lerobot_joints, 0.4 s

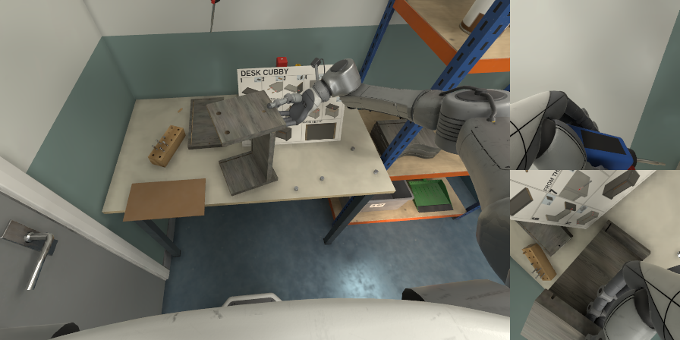R joints 60 45 -82 55 -27 69 -112, 662 -101 1076, -25 96 11, 0 11 -99, 11, tips 14 23 135, 23 50 132, 5 51 130, -11 53 128. L joints 126 19 -120 52 -94 64 -142, 805 16 1383, 28 60 -75, -96 21 -19, 35, tips 14 -24 133, 23 -75 136, 7 -75 136, -12 -67 131. Torso joints 885. Base. Head -5 56. Camera 125 -8 1571, 56 -5 -83, -9 -100 0
{"right_j1.pos": 60.4, "right_j2.pos": 44.9, "right_j3.pos": -82.5, "right_j4.pos": 55.4, "right_j5.pos": -26.5, "right_j6.pos": 69.3, "right_j7.pos": -112.3, "right_grip.pos": 11, "right_thumb_x.pos": 14.0, "right_thumb_y.pos": 22.7, "right_thumb_z.pos": 134.6, "right_index_x.pos": 23.4, "right_index_y.pos": 50.1, "right_index_z.pos": 132.2, "right_middle_x.pos": 5.5, "right_middle_y.pos": 50.7, "right_middle_z.pos": 129.9, "right_ring_x.pos": -10.9, "right_ring_y.pos": 53.1, "right_ring_z.pos": 128.1, "left_j1.pos": 126.1, "left_j2.pos": 18.9, "left_j3.pos": -120.3, "left_j4.pos": 51.6, "left_j5.pos": -93.7, "left_j6.pos": 64.0, "left_j7.pos": -141.9, "left_grip.pos": 34, "left_thumb_x.pos": 14.3, "left_thumb_y.pos": -24.3, "left_thumb_z.pos": 133.1, "left_index_x.pos": 22.8, "left_index_y.pos": -75.1, "left_index_z.pos": 136.2, "left_middle_x.pos": 6.5, "left_middle_y.pos": -75.4, "left_middle_z.pos": 136.3, "left_ring_x.pos": -12.2, "left_ring_y.pos": -67.4, "left_ring_z.pos": 131.5, "t1.pos": 884.8, "forward.pos": 0.0, "left.pos": 0.0, "turn_left.pos": 0.0, "pan.pos": -5.1, "tilt.pos": 55.9}

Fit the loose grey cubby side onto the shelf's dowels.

{"right_j1.pos": 59.6, "right_j2.pos": 44.1, "right_j3.pos": -82.9, "right_j4.pos": 54.0, "right_j5.pos": -27.0, "right_j6.pos": 69.1, "right_j7.pos": -113.3, "right_grip.pos": 0, "right_thumb_x.pos": 25.5, "right_thumb_y.pos": 90.7, "right_thumb_z.pos": 95.1, "right_index_x.pos": 19.0, "right_index_y.pos": 27.5, "right_index_z.pos": 116.4, "right_middle_x.pos": 5.6, "right_middle_y.pos": 46.5, "right_middle_z.pos": 127.0, "right_ring_x.pos": -11.2, "right_ring_y.pos": 50.2, "right_ring_z.pos": 127.6, "left_j1.pos": 125.8, "left_j2.pos": 18.6, "left_j3.pos": -120.2, "left_j4.pos": 50.7, "left_j5.pos": -93.4, "left_j6.pos": 64.1, "left_j7.pos": -142.6, "left_grip.pos": 19, "left_thumb_x.pos": 18.3, "left_thumb_y.pos": -82.3, "left_thumb_z.pos": 101.1, "left_index_x.pos": 21.3, "left_index_y.pos": -39.0, "left_index_z.pos": 121.2, "left_middle_x.pos": 5.5, "left_middle_y.pos": -54.1, "left_middle_z.pos": 128.2, "left_ring_x.pos": -10.8, "left_ring_y.pos": -61.0, "left_ring_z.pos": 129.3, "t1.pos": 883.5, "forward.pos": 0.0, "left.pos": 0.0, "turn_left.pos": 0.0, "pan.pos": -5.1, "tilt.pos": 55.9}
